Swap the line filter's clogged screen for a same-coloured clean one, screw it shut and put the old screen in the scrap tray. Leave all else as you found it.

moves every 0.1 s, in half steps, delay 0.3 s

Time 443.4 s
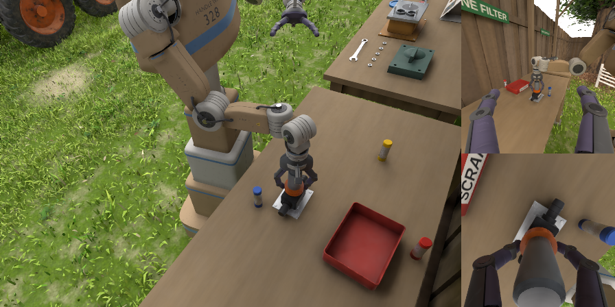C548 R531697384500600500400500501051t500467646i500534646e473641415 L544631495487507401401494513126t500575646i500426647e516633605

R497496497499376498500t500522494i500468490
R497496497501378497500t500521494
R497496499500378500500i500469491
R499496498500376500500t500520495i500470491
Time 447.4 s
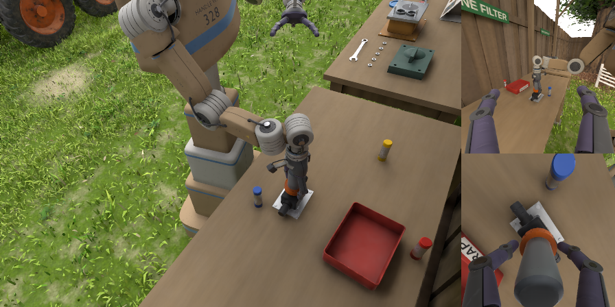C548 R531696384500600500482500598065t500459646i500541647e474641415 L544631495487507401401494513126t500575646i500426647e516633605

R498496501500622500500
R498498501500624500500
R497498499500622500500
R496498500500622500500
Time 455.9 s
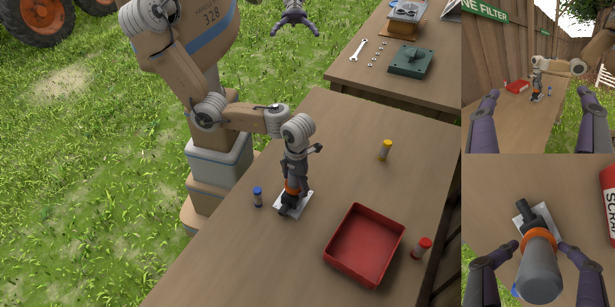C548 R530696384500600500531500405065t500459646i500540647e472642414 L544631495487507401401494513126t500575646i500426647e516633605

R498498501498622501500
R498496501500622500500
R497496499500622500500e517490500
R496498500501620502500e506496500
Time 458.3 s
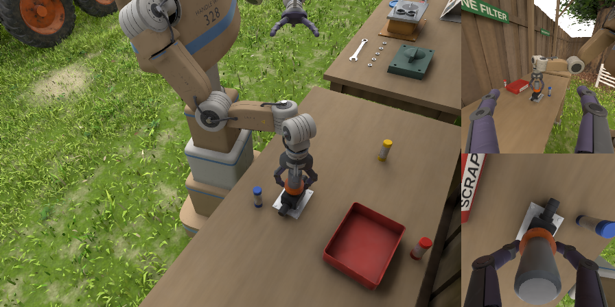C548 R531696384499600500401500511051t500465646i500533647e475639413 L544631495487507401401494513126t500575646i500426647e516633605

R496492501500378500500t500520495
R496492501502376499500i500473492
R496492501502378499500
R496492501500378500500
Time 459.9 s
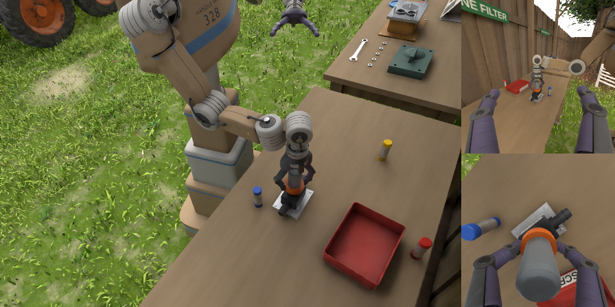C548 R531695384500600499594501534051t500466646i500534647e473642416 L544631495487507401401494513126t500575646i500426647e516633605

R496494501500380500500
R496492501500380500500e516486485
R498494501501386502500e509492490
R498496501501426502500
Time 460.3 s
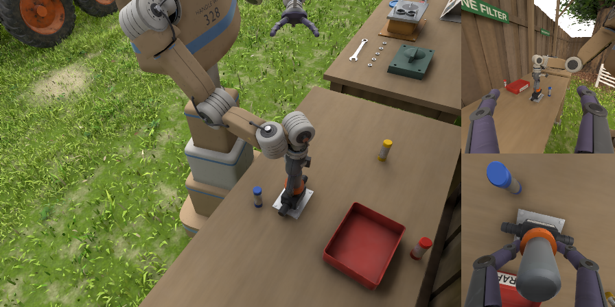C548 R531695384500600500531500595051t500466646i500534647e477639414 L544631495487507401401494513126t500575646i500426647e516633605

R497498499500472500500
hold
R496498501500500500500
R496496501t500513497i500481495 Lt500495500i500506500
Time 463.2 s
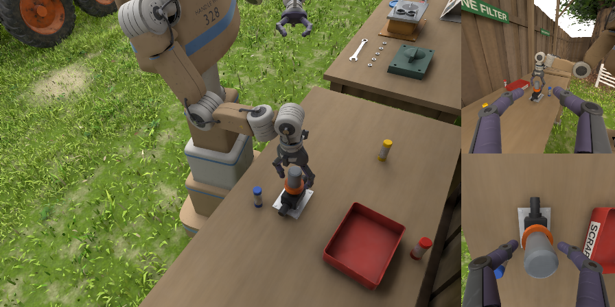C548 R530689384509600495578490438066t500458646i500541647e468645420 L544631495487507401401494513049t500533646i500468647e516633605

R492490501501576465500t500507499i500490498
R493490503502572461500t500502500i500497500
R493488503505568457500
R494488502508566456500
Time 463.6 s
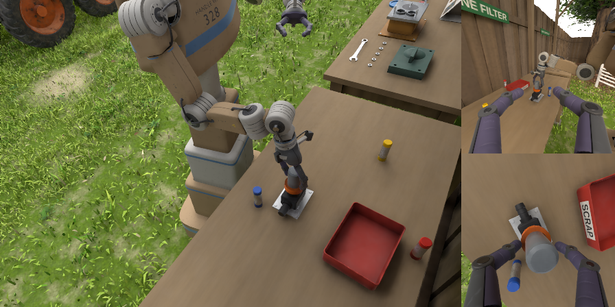C548 R530688384520597490540482410053t500465646i500535647e463647423 L544631495486507401401494513050t500533646i500468647e516633605

R494490502512564454500
R494492500514556458500
R494492500511546463500e463502536
R494494502509534473500e473502524
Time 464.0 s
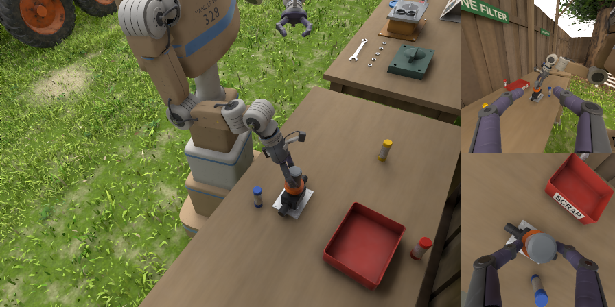C548 R530686384542588478485483403049t500466646i500532647e450651429 L544631495486507401401494513050t500533646i500468647e516633605

R496496501506520483500t500506500i500494500
Rt500503499i500496499
R497498499501502497500t500512498i500483496
Rt500505500i500495500
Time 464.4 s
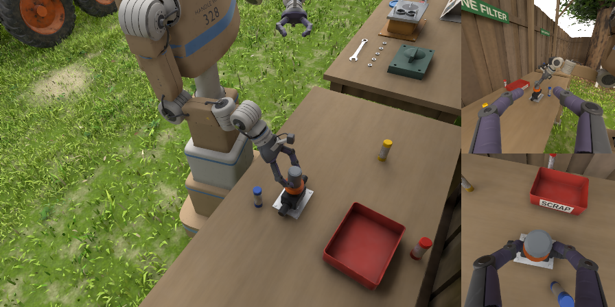C548 R530684384554579471454498411049t500466646i500533647e442652437 L544631495486507401401494513050t500533646i500468647e516633605

Rt500500501i500501501
Rt500508498i500487497
Rt500519493i500471488
Rt500526489i500462481
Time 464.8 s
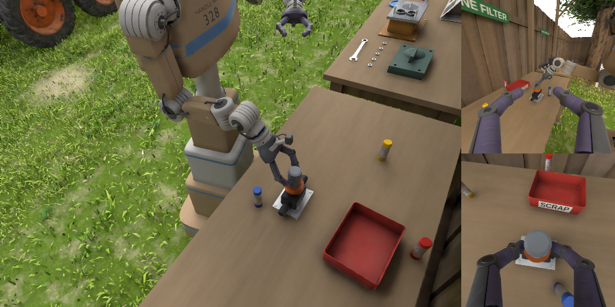C548 R530684384555578470452500412037t500473646i500526646e443652440 L544631495487507401401494513050t500533646i500468647e516634605

Ri500464483
Rt500527489i500463482
hold
hold
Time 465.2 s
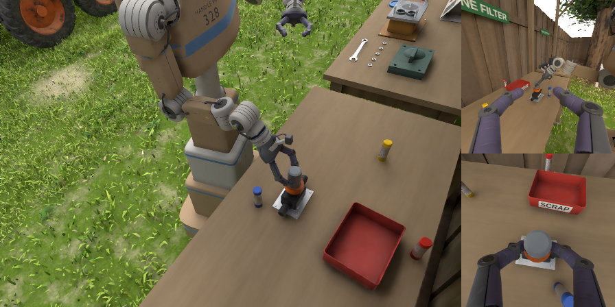C548 R530684384555578470452500412033t500474645i500524645e442652440 L544631495487507401401494513050t500533646i500468647e516634605

hold
hold
R497498499 L495496498
hold
L496496500
R497498499
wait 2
R497496499
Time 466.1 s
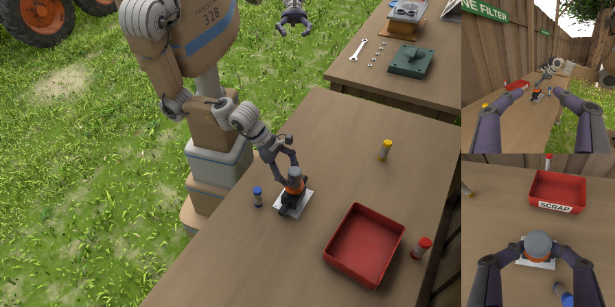C548 R530684384555578470452500412033t500474645i500524645e443652440 L544631495487507401401494513050t500533646i500468647e516634605

R497490499
R497478499
R497466499
R497450499
R497436499
R497426499
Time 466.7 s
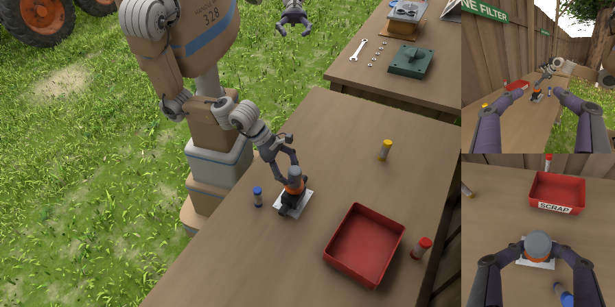C548 R530683384555578470452500412033t500474645i500524645e443652439 L544631495487507401401494513050t500533646i500468647e516634605

R499422498
R505430496
R514446492
R528466485
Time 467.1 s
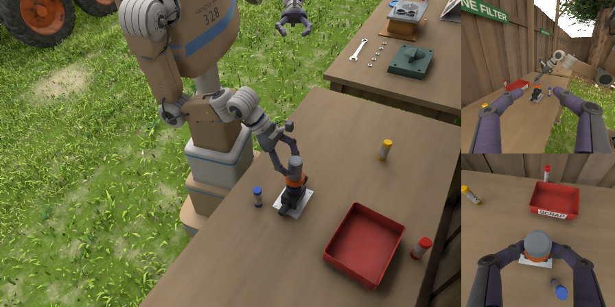C548 R529670384555578470452500412033t500474645i500524645e443652432 L544631495487507401401494513050t500533646i500468647e516634605

R541480478
R545490473
R545494473
R533496480
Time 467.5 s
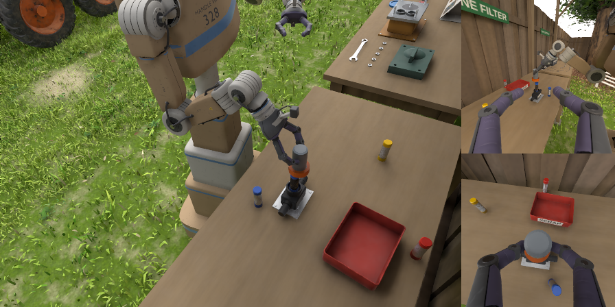C548 R533659382555578470452500412033t500474645i500524645e449651423 L544631495487507401401494513050t500533646i500468647e516634605

R521496487
hold
R499498498
R497498499
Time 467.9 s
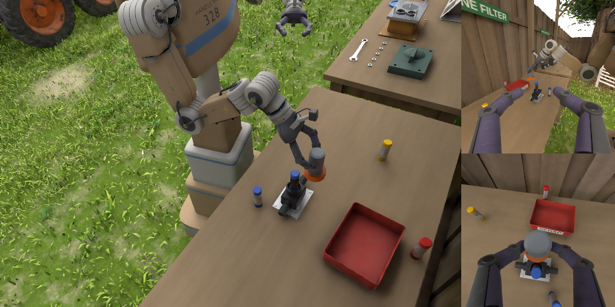C548 R542658377555578470452500412033t500474645i500524645e459648420 L544631495487507401401494513050t500533646i500468647e516634605

hold
hold
hold
B500500498
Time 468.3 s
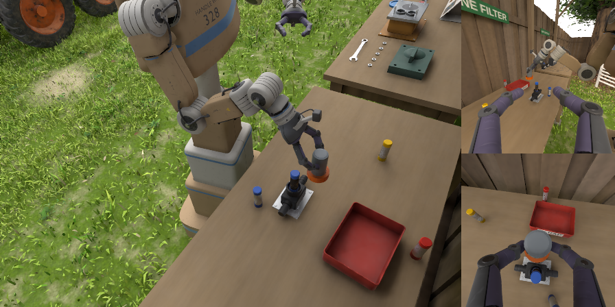C548 R544658376555578470452500412033t500474645i500524645e460648420 L544630495487507401401494513050t500533646i500468647e516634605

B501500491
B502499482
B503498472
B504497462
B505497453
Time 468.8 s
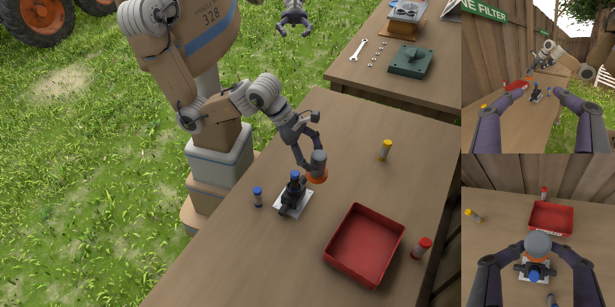C548 R542658375555578469451500413033t500474645i500524645e460648420 L544630494485507401401494515050t500533646i500468647e517634604

B506497446
B507496438
B507496433
B508495426
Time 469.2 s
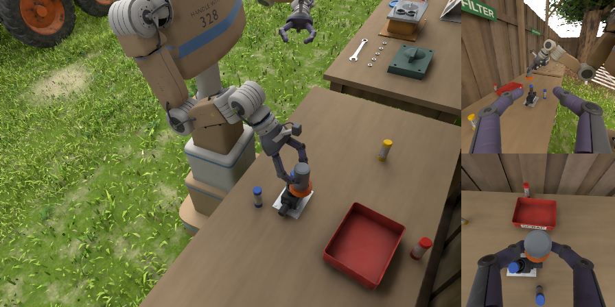C548 R528658364550578463441500420033t500474645i500524645e452648419 L544631482473507404404494527050t500533646i500468647e529634596

B508495421
R497498500 B508495419
B509495416
B509495416
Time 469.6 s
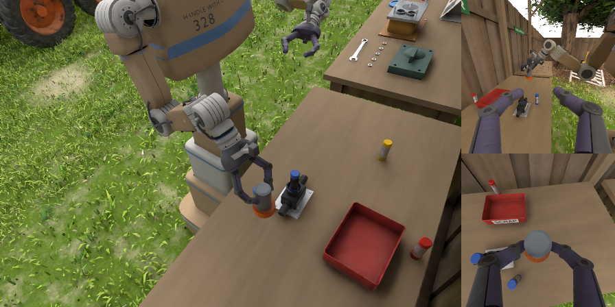C548 R501658351542578453426500433033t500474645i500524645e439648420 L541631462454507411411494545050t500533646i500468647e549634578

B509495419
B509494420
B508495422
B507495426
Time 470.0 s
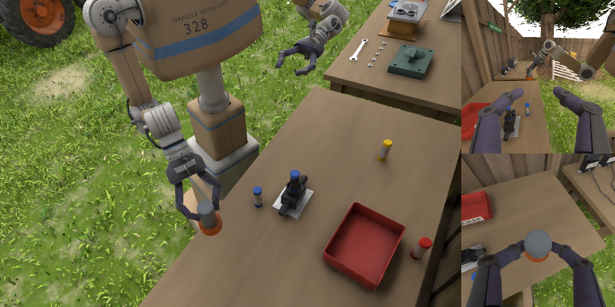C548 R466658342529578445411500453033t500474645i500524645e422648424 L531631440434507425425494566050t500533646i500468647e568634551

B507496432
B507496438
B506497445
B505497453
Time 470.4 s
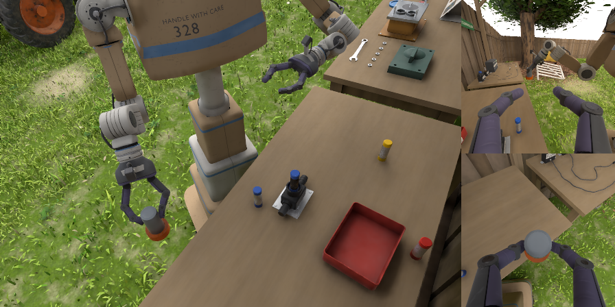C548 R432658341516578440403500474033t500474645i500524645e408648431 L518631423419507442441494581050t500533646i500468647e579634522

B504497462
B503498471
B502499481
hold
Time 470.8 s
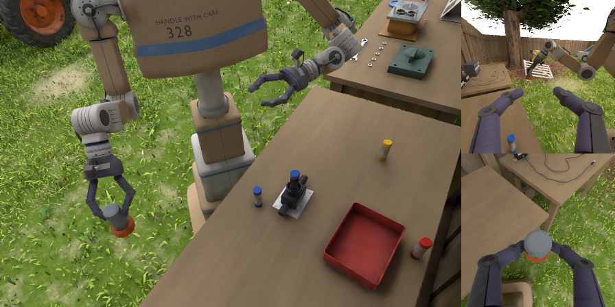C548 R410658345507578438401500490033t500474645i500524645e400648439 L508631413411507455455494589050t500533646i500468647e582634500

hold
hold
hold
hold
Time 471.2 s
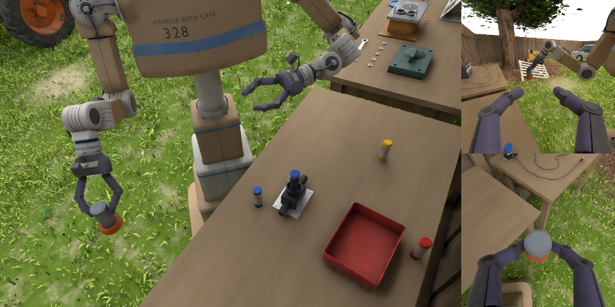C548 R403658347504578438400500494033t500474645i500524645e396648442 L504631410409507459459494591050t500533646i500468647e583634492

hold
L498498498498498500500
L501498486496492497500
L502498466493482495500
L506498444487470492500
L515500428486460489500
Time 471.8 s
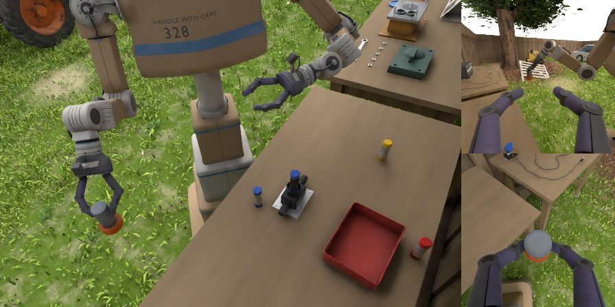C548 R404658347504578438400500494033t500474645i500524645e396648441 L504631410409507459458495591050t500533646i500468647e583634492

L528504416488448488500
L541508410493440484500
L556514415499434482500
L571524426510432481500
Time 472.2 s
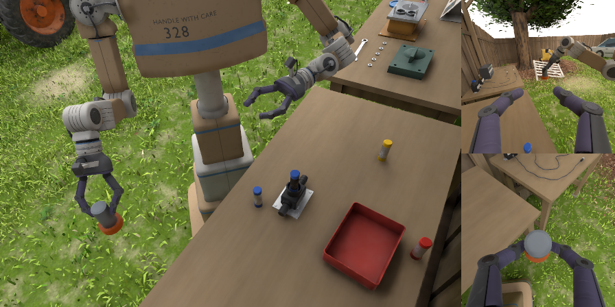C548 R404658347504578438400500494033t500474645i500524645e396648441 L506631398419508441441504581050t500533646i500468647e578637491

L579540447521432484500
L580556472535434486500
L567570500545444490500
L551576524552454495500e424520492
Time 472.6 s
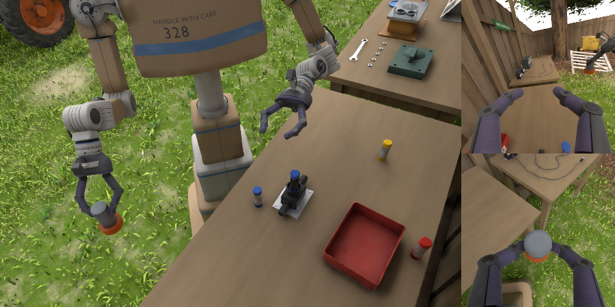C548 R403658347504578438400500494033t500474645i500524645e396648441 L519635379454515413413514548050t500533646i500467647e566645491

L531580542557464500500e422516492
L510576557556474504500e428512493
L495564562552482507500e440508493
L487550559545488510500
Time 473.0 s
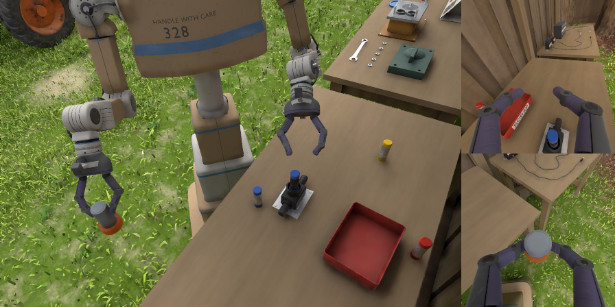C548 R403658347504578438400500494033t500474645i500524645e396648441 L534650377492544410402512514050t500533646i500467647e551650490

L483534548535494510500
L488522534523496506500
L492510519
L501502506504500501500
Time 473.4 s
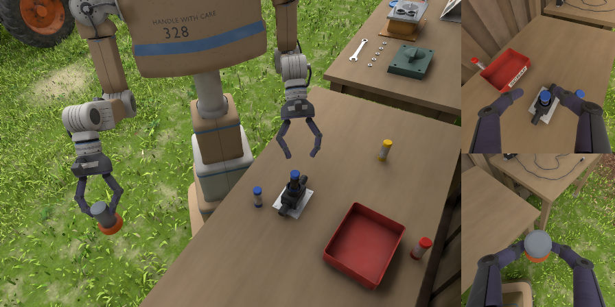C548 R403658347504578438400500494033t500474645i500524645e396648441 L534664389500573431400504504050t500533646i500467647e537652490

hold
hold
hold
hold
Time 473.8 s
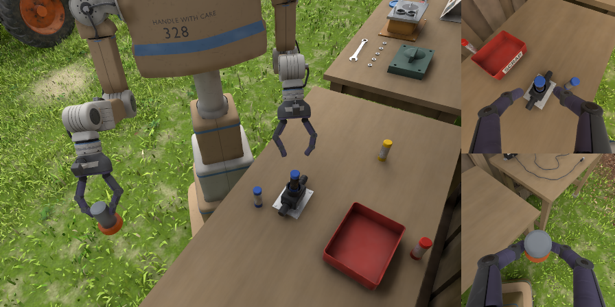C548 R403658347504578438400500494033t500474645i500524645e396648441 L532668393499579439400500502050t500533646i500467647e535652490

hold
L502496502
hold
hold
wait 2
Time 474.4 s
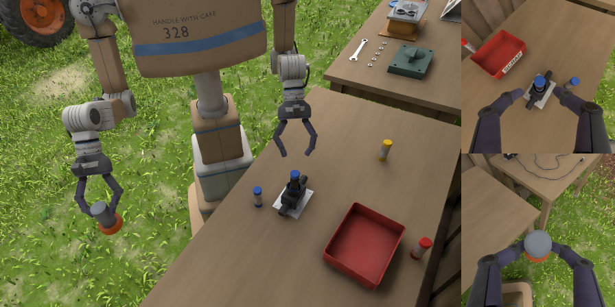C548 R403658347504578438400500494033t500474645i500524645e396648441 L532668393499580440400500502050t500533646i500467647e534652489

L502498502
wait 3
L498504500t500497499i500504499
L497512495t500488498i500517496
L498526487t500496499i500506499
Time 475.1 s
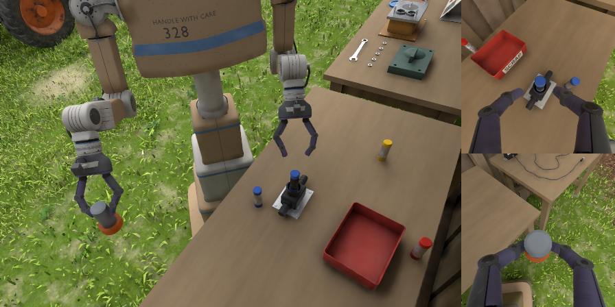C548 R403658347504578438400500494033t500474645i500524645e396648441 L532668393499580440400500502050t500533646i500467647e534652489

L497536481t500487497i500519495
L496542477t500503501i500494502
L496542477
L497534481
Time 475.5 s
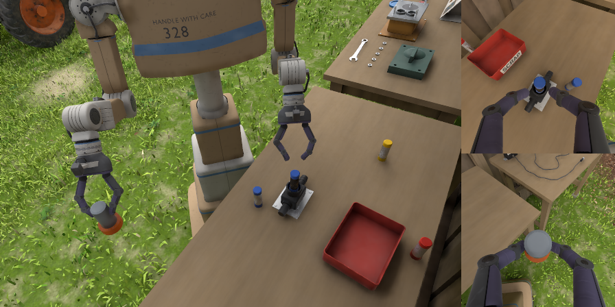C548 R403658347504578438400500494033t500474645i500524645e396648441 L532672391499580440400500502033t500526645i500477645e534652489

L498524487
L499512492
L499504496t500496500i500505500
L500500500498500500500i500505500
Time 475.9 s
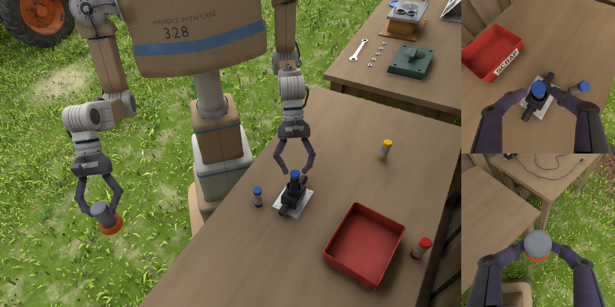C548 R403658347504578438400500494033t500474645i500524645e396648441 L531681386499580440400500502039t500528646i500473646e535652487

Lt500496500
Lt500496500i500505500
Lt500496500i500505500
Lt500496500i500505500
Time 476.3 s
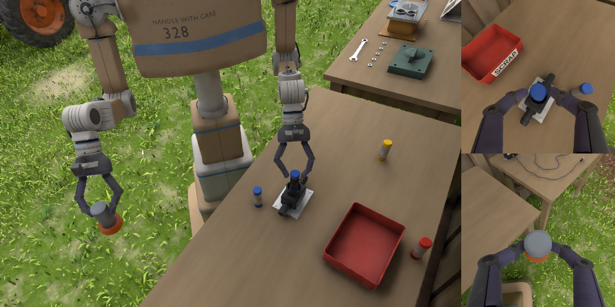C548 R403658347504578438400500494033t500474645i500524645e396648441 L531682385499579439400500502033t500525646i500476646e535652486

Lt500496500i500505500
Lt500496499i500507498
Lt500486495i500521491
Lt500477490i500534482
Lt500475488i500536480
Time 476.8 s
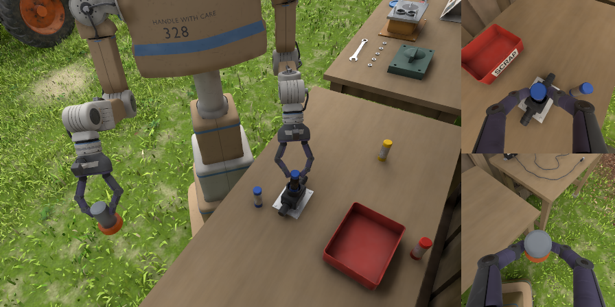C548 R403658347504578438400500494033t500474645i500524645e396648441 L531682385499579439400500502025t500521646i500480647e536652487

Lt500474488i500537480
L500492502
Ri500463483 L500484502
L502468498
